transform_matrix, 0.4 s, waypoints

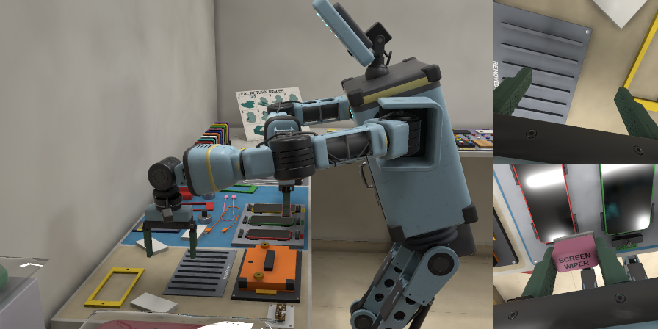R 336 99 942, 0 1 -100, 4 -100 -1, 45. L 611 424 937, 1 0 -100, 100 2 1, 101. Base. Camera 266 1548 1486, 13 -96 -27, -99 -12 -2
right matrix: 0.999 0.044 0.000 0.336 0.044 -0.999 0.007 0.099 0.001 -0.007 -1.000 0.942; gripper: 0.045
left matrix: -0.018 1.000 0.006 0.611 1.000 0.018 0.002 0.424 0.002 0.006 -1.000 0.937; gripper: 0.101
base: 0.000 0.000 0.000

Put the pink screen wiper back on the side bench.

right matrix: 0.973 0.231 -0.008 0.332 0.231 -0.973 0.000 -0.047 -0.008 -0.001 -1.000 0.942; gripper: 0.035
left matrix: -0.018 1.000 0.005 0.611 1.000 0.018 0.003 0.424 0.003 0.005 -1.000 0.936
